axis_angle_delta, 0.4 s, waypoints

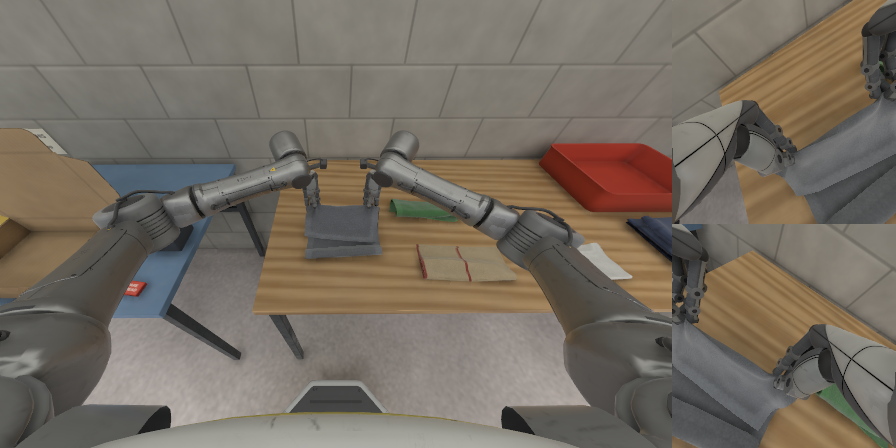R 687 -111 119, -28 13 -95, 96 7 -28, 0, tips 17 43 134, 26 59 136, 7 58 135, -11 52 131. L 689 72 118, -28 -13 -95, -96 7 28, 0, tips 17 -42 134, 27 -54 136, 5 -56 136, -11 -47 129. Base. Head 0 49. Camera 136 0 643, 66 0 -75, 0 -100 0

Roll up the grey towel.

right position: 2.2 -0.1 -2.1; rotation: -0.15 0.99 0.06 1.4; thumb: 0.4 3.5 -1.7; index: -0.5 -2.3 -1.1; middle: -0.1 -1.0 -0.5; ring: 0.0 0.0 0.0
left position: 2.5 0.2 -2.1; rotation: 0.28 0.96 -0.08 1.5; thumb: 0.5 -3.5 -1.8; index: -0.8 2.2 -1.0; middle: 0.1 1.1 -0.6; ring: 0.0 0.0 0.0
base: 0.0 0.0 0.0
